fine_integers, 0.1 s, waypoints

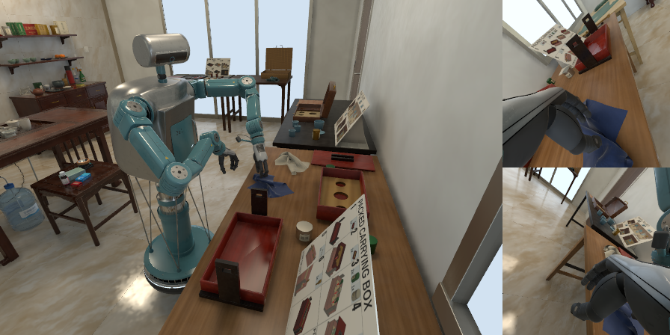R 340 26 65, 0 0 -100, 45 89 0, 38, tips 15 20 124, 21 73 125, 4 74 125. L 502 27 65, 0 0 -100, -58 82 0, 38, tips 15 -21 124, 21 -73 125, 4 -73 125. Base. Camera 754 -1019 664, -24 85 -47, 97 26 -3
34041,2633,6533,7331,30545,56,3797,1504,2039,12429,2077,7296,12524,374,7377,12520,50155,2699,6462,-9526,29934,-4,3767,1525,-2051,12431,2108,-7339,12523,398,-7296,12508,0,0,0

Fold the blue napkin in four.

34076,2604,6507,7350,30549,67,3800,1519,2032,12426,2074,7302,12522,377,7383,12516,50175,2649,6322,-9725,29954,54,3794,1458,-2066,12430,2101,-7380,12520,397,-7288,12512,6305,-933,-25
